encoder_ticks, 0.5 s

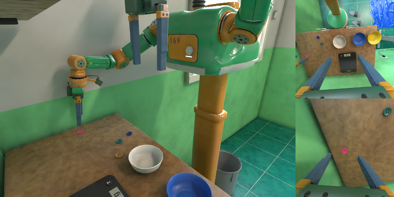R joints 45 33 -33 70 -139 93 -146, 449 -269 78, 12 -5 -99, 34 94 0, 80. L joints 130 26 -105 84 -55 98 -125, 364 107 344, 0 0 -100, 0 100 0, 80. Torso joints 849. Camera 600 415 415, -55 -74 -38, -79 61 -3
2565,2422,1677,2843,470,3111,382,80,3525,2347,849,3001,1417,3158,625,80,849

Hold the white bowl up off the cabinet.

2564,2423,1677,2847,471,3113,385,47,3498,2392,840,3083,1390,3097,661,40,849
